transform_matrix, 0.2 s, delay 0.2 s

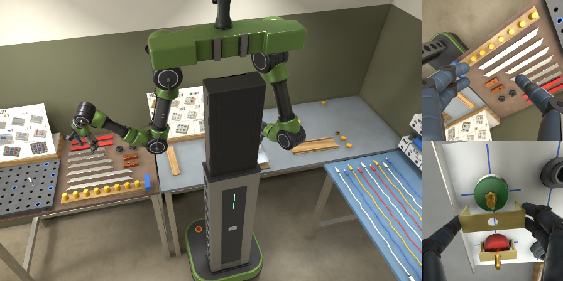R 212 -236 128, 0 0 -100, 3 100 0, 79, tips 0 -48 145, 12 47 147, -12 48 147. L 151 635 379, 0 0 -100, 67 74 0, 64, tips 0 41 145, 12 -40 146, -12 -40 146. Base. Camera -1062 320 1423, 71 -17 -68, -25 -97 -2
right matrix: -1.000 0.030 -0.004 0.212 0.030 1.000 0.002 -0.236 0.004 0.002 -1.000 0.128; gripper: 0.079; thumb: 0.000 -0.048 0.145; index: 0.012 0.047 0.147; middle: -0.012 0.048 0.147
left matrix: -0.741 0.672 -0.003 0.151 0.672 0.741 -0.001 0.635 0.001 -0.003 -1.000 0.379; gripper: 0.064; thumb: 0.000 0.041 0.145; index: 0.012 -0.040 0.146; middle: -0.012 -0.040 0.146
base: 0.000 0.000 0.000

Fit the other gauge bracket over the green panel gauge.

right matrix: -0.999 0.034 0.000 0.202 0.034 0.999 0.003 -0.236 0.000 0.003 -1.000 0.126; gripper: 0.064; thumb: 0.000 -0.030 0.144; index: 0.012 0.033 0.146; middle: -0.012 0.034 0.146
left matrix: -0.741 0.672 -0.004 0.150 0.672 0.741 -0.001 0.635 0.002 -0.003 -1.000 0.379; index: 0.012 -0.040 0.147
